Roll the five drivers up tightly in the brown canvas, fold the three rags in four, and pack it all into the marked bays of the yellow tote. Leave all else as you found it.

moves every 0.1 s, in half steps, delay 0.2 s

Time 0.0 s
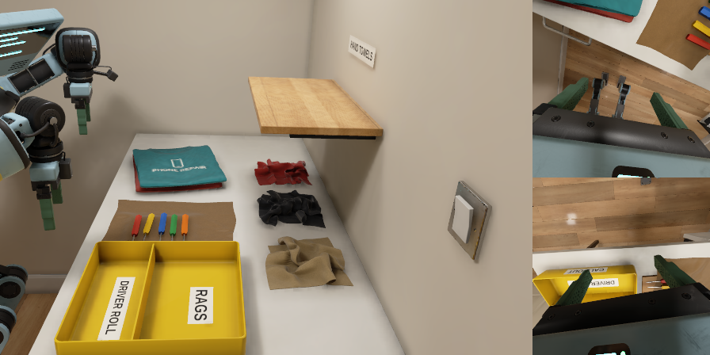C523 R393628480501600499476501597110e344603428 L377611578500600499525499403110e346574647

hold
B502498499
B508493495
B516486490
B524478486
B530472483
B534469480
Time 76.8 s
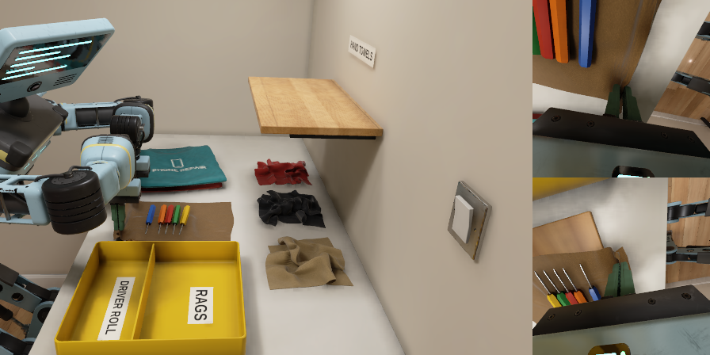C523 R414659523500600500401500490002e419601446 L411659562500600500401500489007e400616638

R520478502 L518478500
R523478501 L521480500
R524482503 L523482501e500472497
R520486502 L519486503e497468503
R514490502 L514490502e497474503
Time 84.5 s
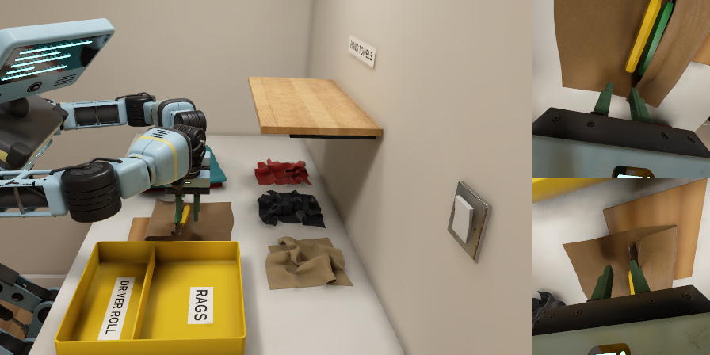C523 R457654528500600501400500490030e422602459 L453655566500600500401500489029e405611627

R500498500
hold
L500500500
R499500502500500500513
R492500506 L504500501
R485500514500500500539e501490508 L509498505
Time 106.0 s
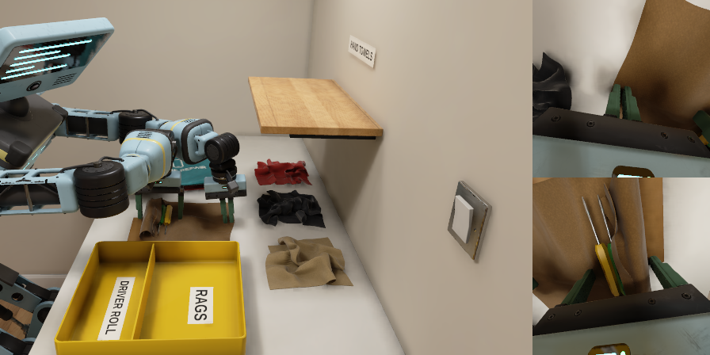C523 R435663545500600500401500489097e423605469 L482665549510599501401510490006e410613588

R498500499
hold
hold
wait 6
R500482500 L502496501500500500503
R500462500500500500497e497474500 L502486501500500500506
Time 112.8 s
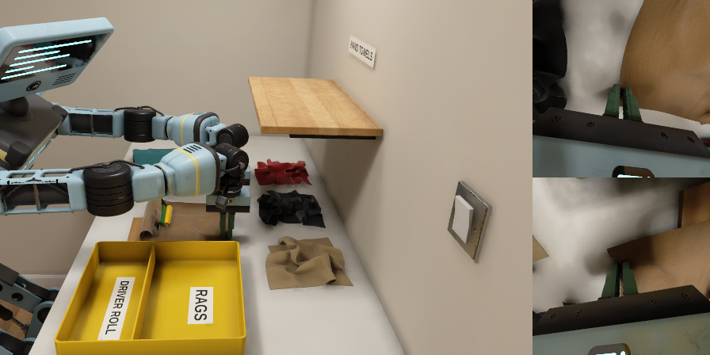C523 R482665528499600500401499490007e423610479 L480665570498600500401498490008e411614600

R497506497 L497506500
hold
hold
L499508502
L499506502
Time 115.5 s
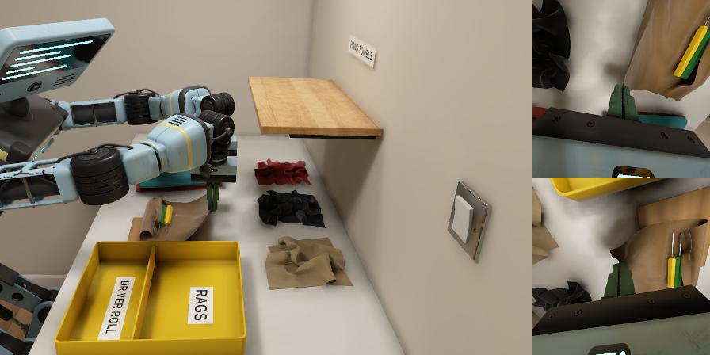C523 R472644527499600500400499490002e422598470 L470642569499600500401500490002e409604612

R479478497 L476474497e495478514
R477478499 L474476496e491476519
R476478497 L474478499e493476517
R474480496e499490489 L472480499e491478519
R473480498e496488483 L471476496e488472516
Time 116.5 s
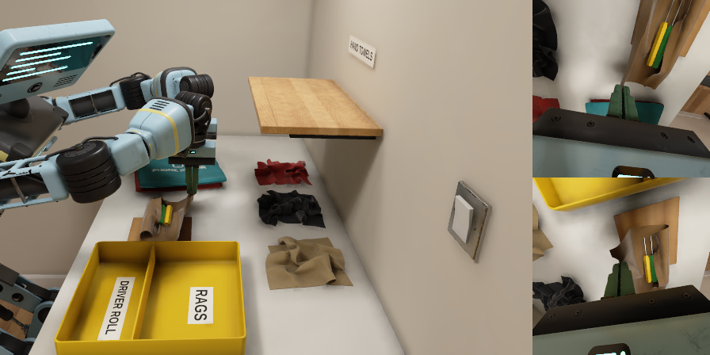C523 R459633526499600499400499490002e420593461 L456630567499600500401499490002e404594621

R471490496 L469490496
R470492498 L466490497
R467492498 L464490498
R469492496 L467494498
R476496497 L473496498
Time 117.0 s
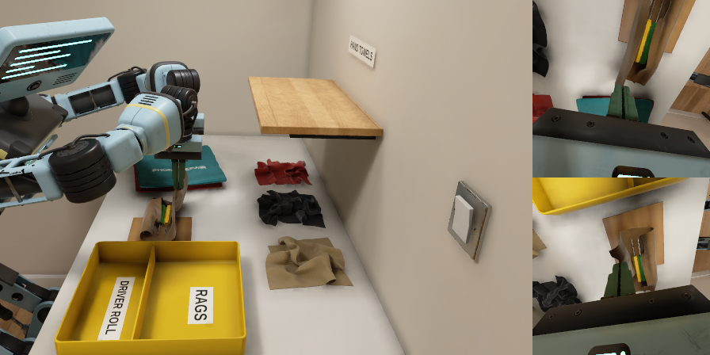C523 R451629525499600500400499490002e419591457 L447627566499600500401499490002e402591626

R483498498 L480496498
R490500499 L489498501
hold
hold
hold
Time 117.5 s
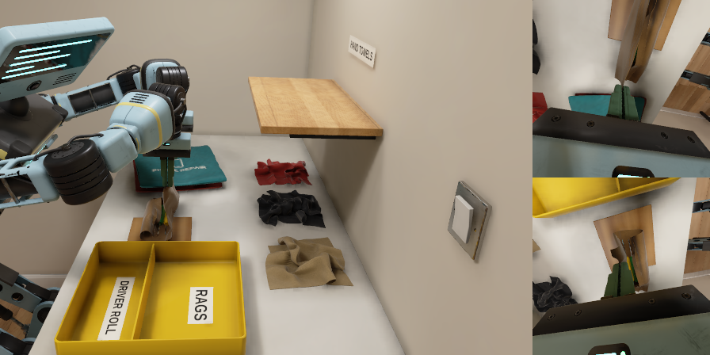C523 R445628524499600500400499490002e418590454 L441626566499600500401499490002e401590629

hold
hold
hold
hold
hold
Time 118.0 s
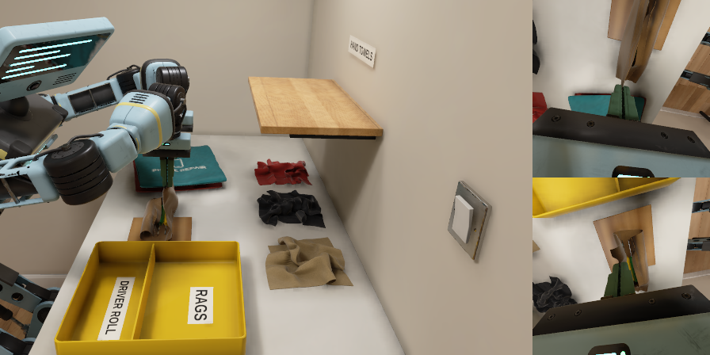C523 R445628524499600500400499490002e418590454 L441626566499600500401499490002e401590629

hold
R493500499 L493500499501500498500
R486500498 L486500498
R479500497 L476500497e494494510
R473502498 L470502498e492492512
R469502496 L467502498
R471504496 L467502498
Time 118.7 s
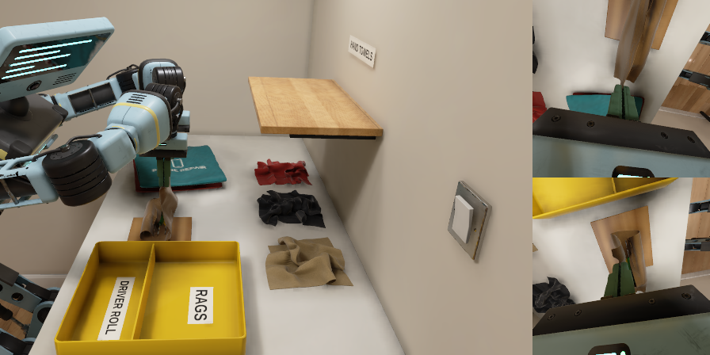C523 R443629524499600500400499490002e418590453 L438626565500600500401500490002e400590630

R473504498500498500500 L469504496
R473506498 L470506498
R473506495500500500500e495496488 L472506499500500500500
R474508496e495496488 L472506499
R474508496e497498492 L470506498
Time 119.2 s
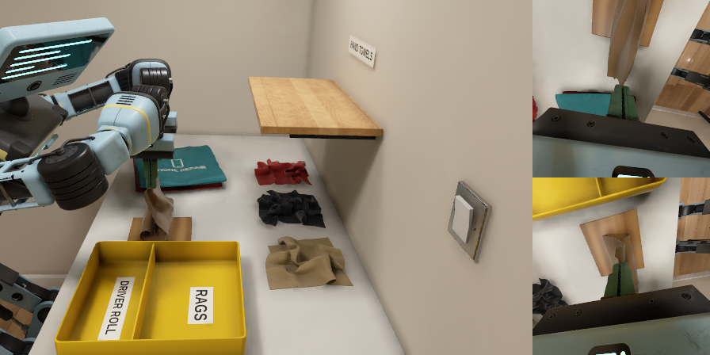C523 R435630523499600500401499489002e417591450 L429627564500600500401500490002e399589633

R474512499 L472510499
R476512497 L472514499
R476514497 L473516498
R477516496 L473518498
R479518497 L474520499
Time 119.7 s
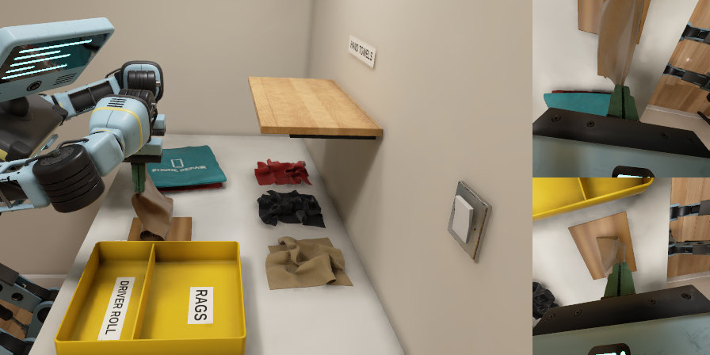C523 R428632522500600500401500489002e417591447 L421630564500600500401500490002e398590635

R479520497 L476524500
R479520497 L477524499
R481520497 L477524499
R481520497 L479524500e496500507
R483522498 L482524500e498502506
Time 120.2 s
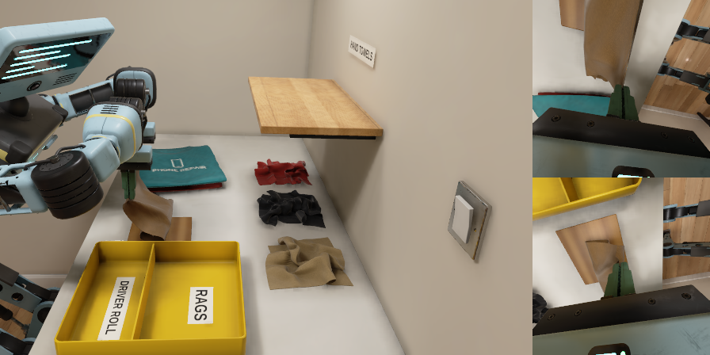C523 R422637522500600500401500489002e417593445 L415635563500600500401500490002e397593637

R483524498 L482524500
R486524498 L483528498
R486526498 L484530500
R489526498 L486530501
R490524499e500502497 L489528501
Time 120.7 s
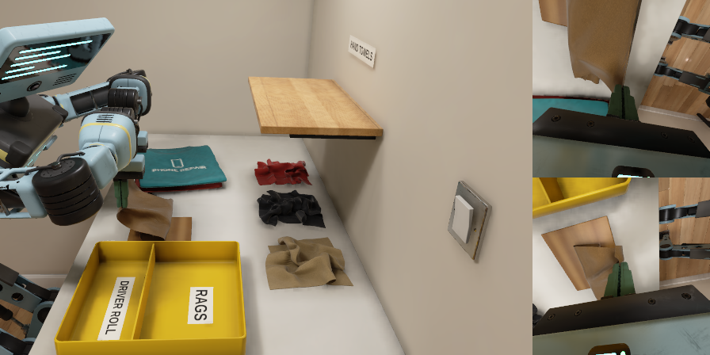C523 R417643521500600500401500489002e417596444 L409642562500600500401500490002e397595638

R491524498e500504500 L490528499
R491524498498500499500 L490532499
R494526498 L494532500
R497524500 L496530502
R498526499 L497530500
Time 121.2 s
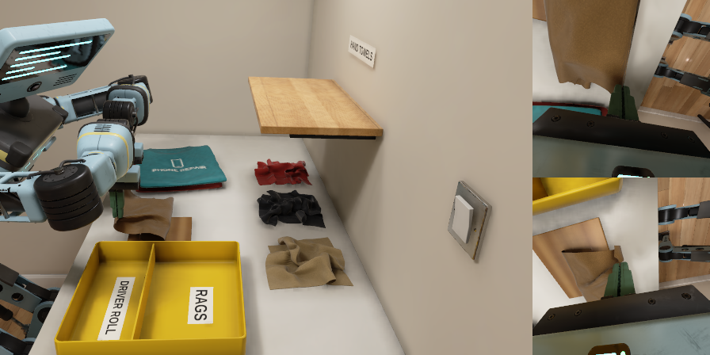C523 R414650521500600500401500489002e417598444 L406651562500600500401500490002e398599639

R501528498 L502530501
R506530500 L509530502
R507528501 L511528502e501510498
R508522499 L514522502
R508518499 L511516502
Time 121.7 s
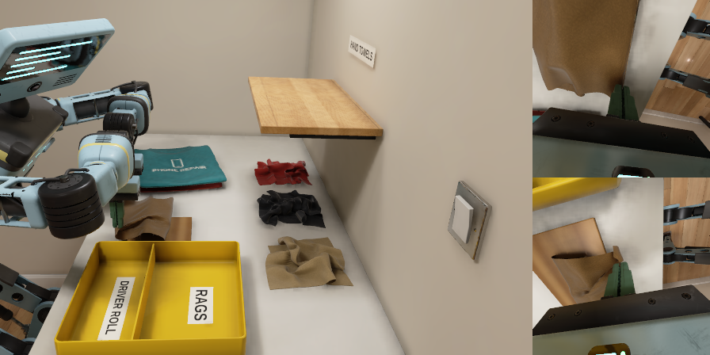C523 R414658521500600500401500489002e418603444 L406659562500600500401500490002e399604639

L506510502
L503502503501500498500
R500500500
hold
hold
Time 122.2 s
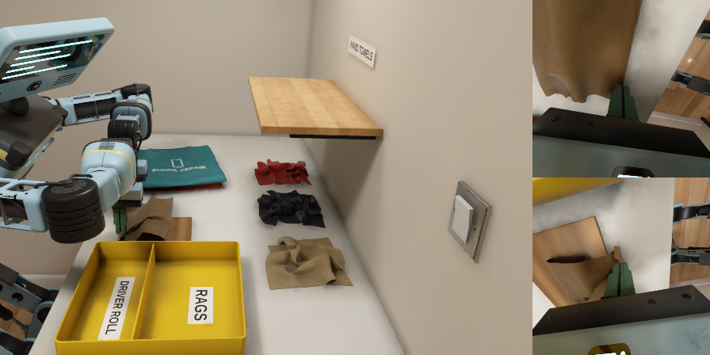C523 R415662521500600500401500489002e418605444 L408663562500600500401500490002e399606639

R503502500 L503502500
L504504498500500500500
R502504501 L505506497
R502504501 L504506498
R502504501
L501500498
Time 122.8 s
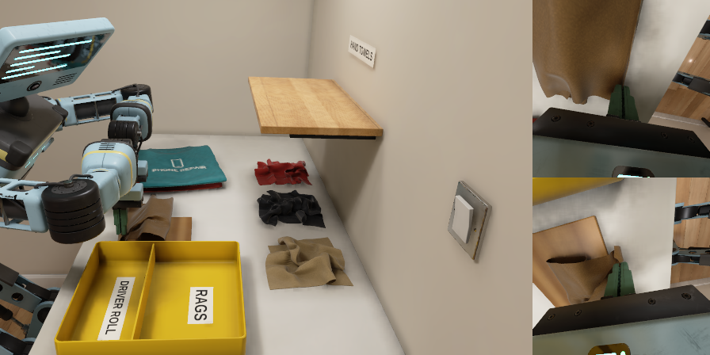C523 R416662521500600500401500489002e418605444 L409663562500600500401500490002e399606639

hold
hold
hold
R494500500500502500507 L496500499499500502507
R490500499500502500520 L492502501499500502520
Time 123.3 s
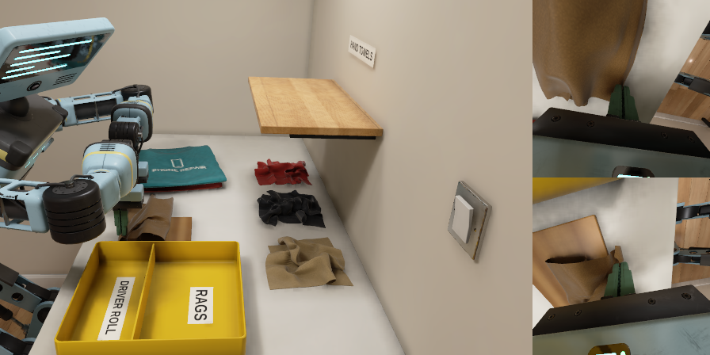C523 R416663521500600500401500489002e419605444 L409664562500600500401500490002e399606638

R487502499 L487502499
R484502500 L483502498
R481504497 L483502498
R481502497 L483500498
R484498500 L484496500
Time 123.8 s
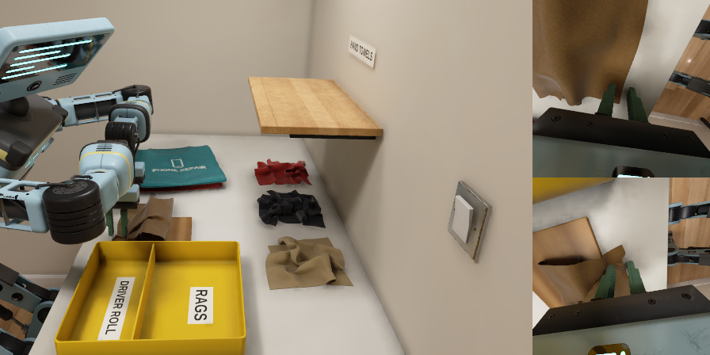C523 R413663521500600500400500490022e419605444 L406664562500600500401500490022e399607639

R489492501 L489490501
R493486499 L494486500
R496482499 L496482502
R496482499 L494480500
R494482500 L496482502
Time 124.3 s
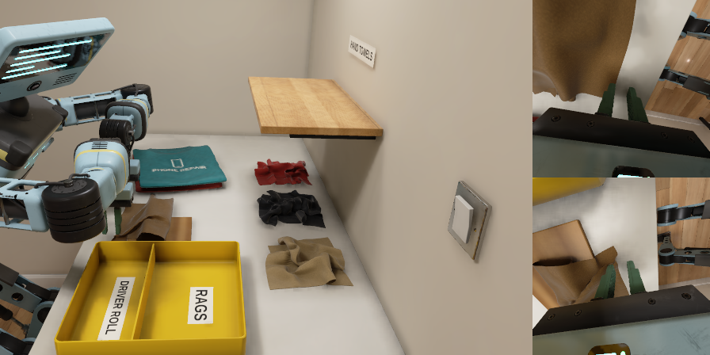C523 R409661521500600500400500490022e418605444 L403662562500600500401500490022e399606639

R497486500e498486499 L497486500
R499490502e498488499 L497490500e499490502
Le498488499
R500498500
hold
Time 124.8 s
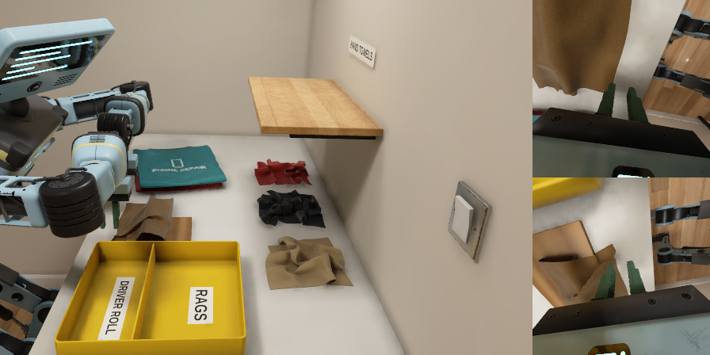C523 R408657521500600500400500490022e418602444 L402658562500600500401500490022e399604639

hold
R510488506500500500511 L499494504
R521478516500500500534 L498488509
R534470528 L497482513
R545468534500498500540 L496476520
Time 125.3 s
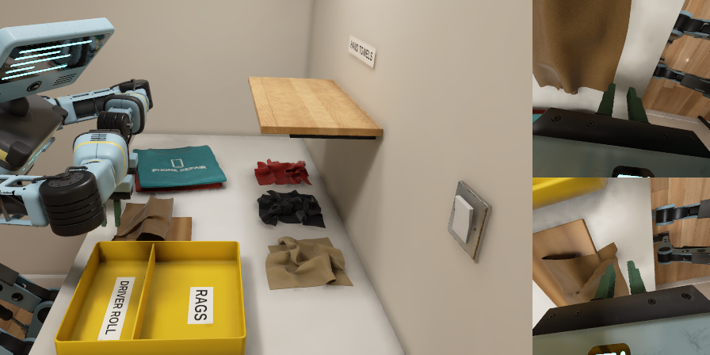C523 R410656522500600500400500490030e418601445 L402657562500600500401500490022e398602639

R548472537503498500526 L495472524
R548482539501500498520 L493472529
R547492544e511494545 L494472532
R547500547500500500507e512496547 L492470536
R546506548e510500549 L491468543
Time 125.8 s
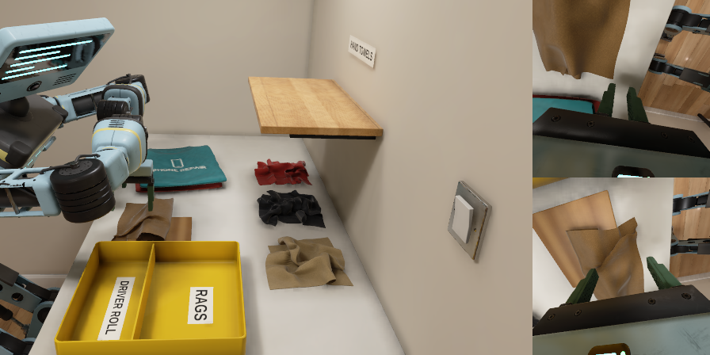C523 R422649531500600500401500490086e420599453 L400650568500600500401500490022e394600645

R544512547500500500503 L492468546
R537512540 L493472542
R525512530 L495480530
R511508515 L497490516
R503504505
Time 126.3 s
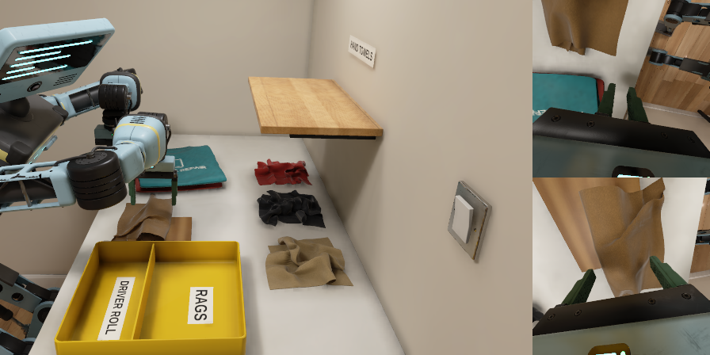C523 R433651543500600500401500490096e422599466 L398642580500600500401500490022e386597654

hold
hold
R498504499
R500510497501500498496
R501518498
R500522500500500500494
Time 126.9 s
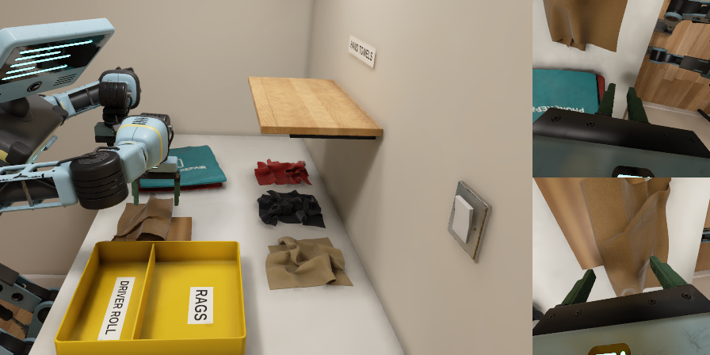C523 R433653545500600500401500490096e423600468 L398642581500600500401500490022e384597656

R499524502
R499526502
R500524500
R500522500
R500518500
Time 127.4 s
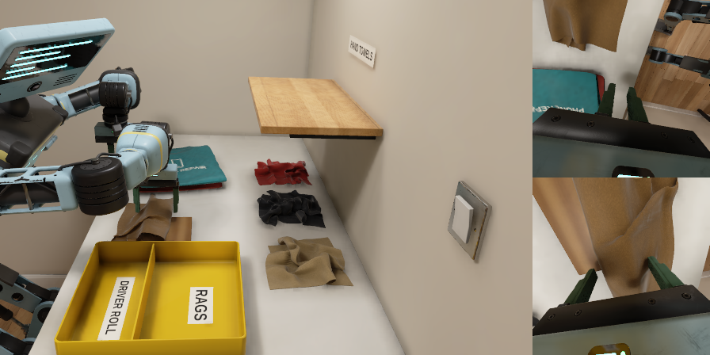C523 R433658545500600500401500489090e423604468 L398642581500600500401500490022e384597656

R500514500
R500508500
R500504500500500500497
hold
hold
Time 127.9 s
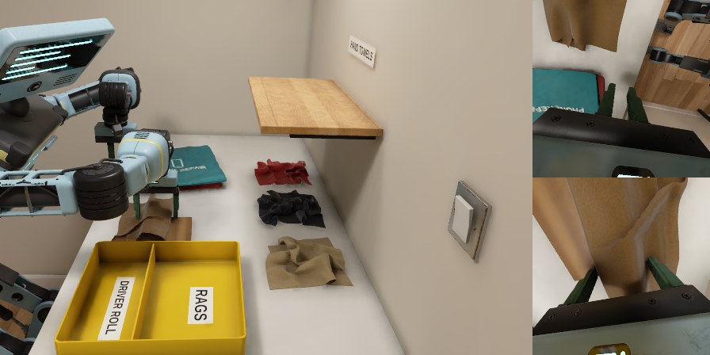C523 R433663545500600500401500489090e423606468 L398642581500600500401500490022e384597656

hold
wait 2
R501500498500502500496
hold
R503500500
hold
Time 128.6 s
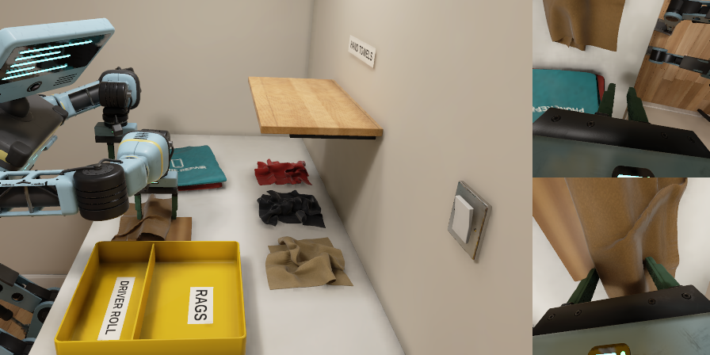C523 R433663544500600500400500490083e423606468 L398642581500600500401500490022e384597656

R500500500500500500495
R500500500
R502500501500500500497
hold
R503500500500500500497
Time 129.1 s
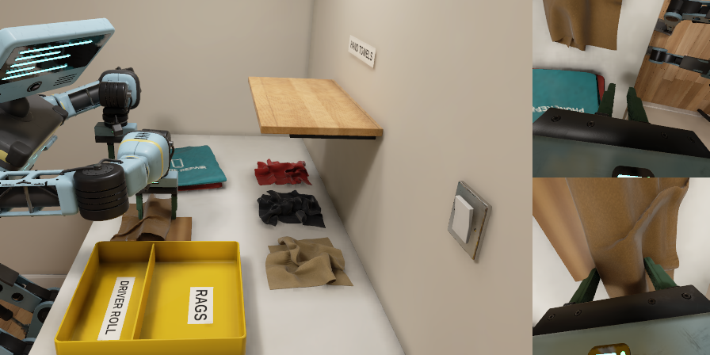C523 R434663544500600500400500490075e423606468 L398642581500600500401500490022e384597656

hold
R503500500
R503500500500500500497e499490502
R503500500500500500495e499490502
R503500500e500498503
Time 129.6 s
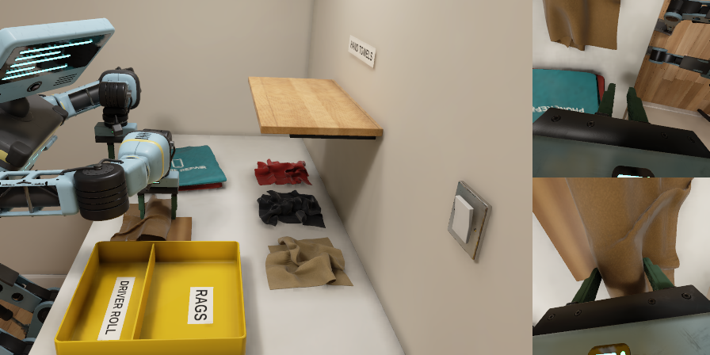C523 R434663545500600500400500490069e423606468 L398642581500600500401500490022e384597656

R503502500500500500497
hold
R504498501500500500497
hold
R503500500500500500497
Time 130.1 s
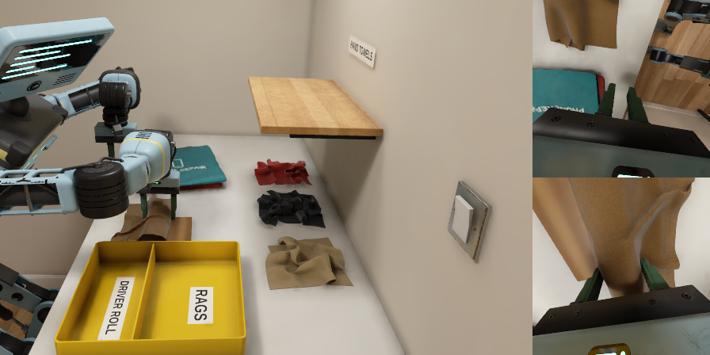C523 R435663545500600500400500490061e423605468 L398642581500600500401500490022e384597656

R503500500
R503500500500500500497
R503500500
hold
R502500501
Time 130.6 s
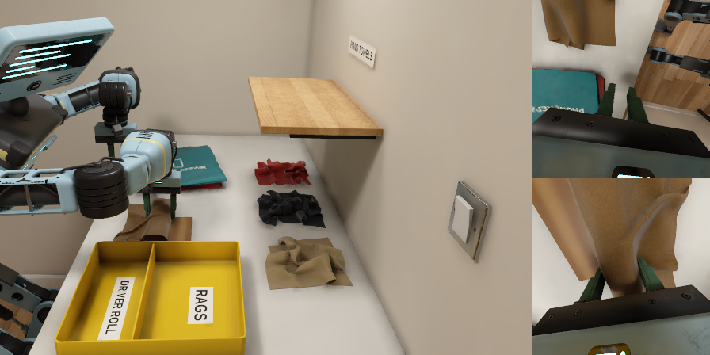C523 R436663545500600500400500490056e423606468 L398642581500600500401500490022e384597656

hold
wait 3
R501500498500500500497
R503500500
hold
R502502501498500499497
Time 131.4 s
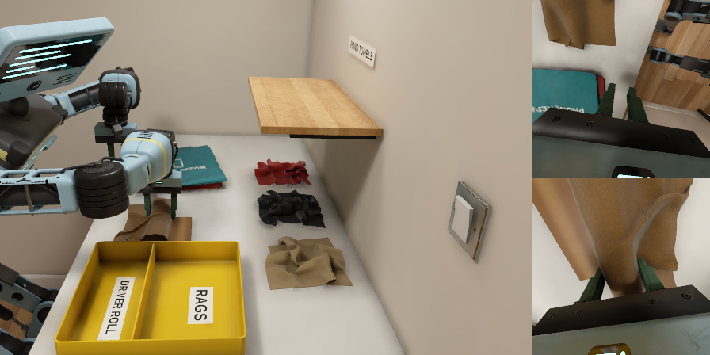C523 R436663545500600500400500490055e423606469 L398642581500600500401500490022e384597656

hold
R503502500500498500496
hold
R503504500501500498504
hold
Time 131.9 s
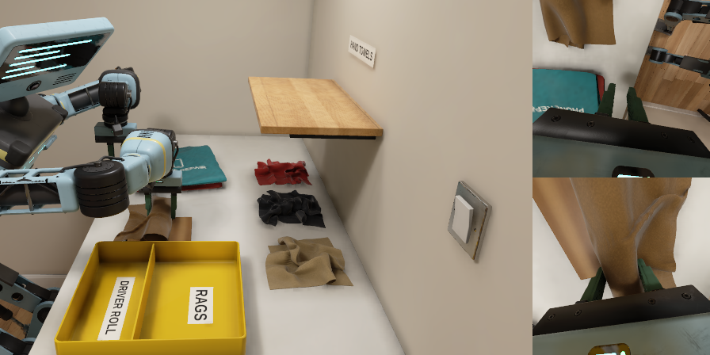C523 R436662545500600500401500490053e423605469 L398642581500600500401500490022e384597656

R503506500
R503504500500500500490
R503502500500500500490
R500500500500500500509
hold
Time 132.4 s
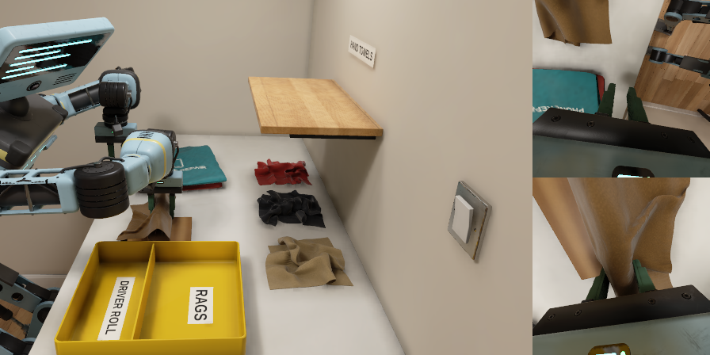C523 R437663545500600500401500490038e423606469 L398642581500600500401500490022e384597656

hold
hold
hold
R500500500500500500496
hold
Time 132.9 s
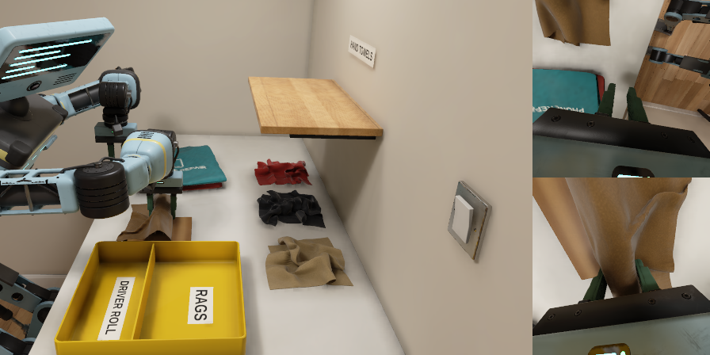C523 R437663545500600500401500490047e423606469 L398642581500600500401500490022e384597656

R502500501500500500497
hold
R503500500500500500497
hold
hold
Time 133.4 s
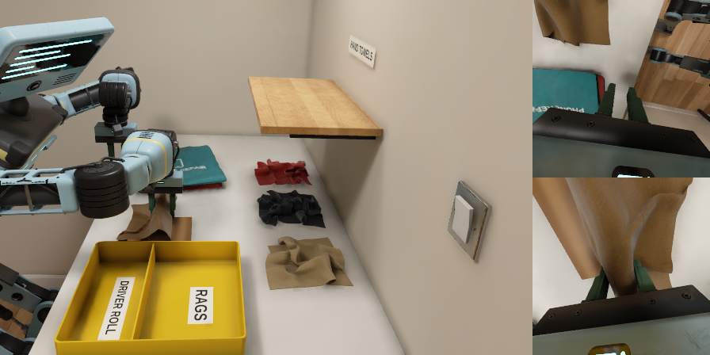C523 R437663545500600500401500490041e423606469 L398642581500600500401500490022e384597656

hold
hold
hold
hold
hold
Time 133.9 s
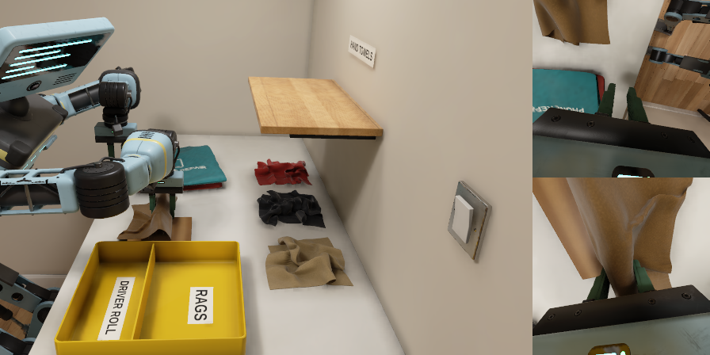C523 R437663545500600500401500490038e423606469 L398642581500600500401500490022e384597656

hold
hold
hold
hold
hold
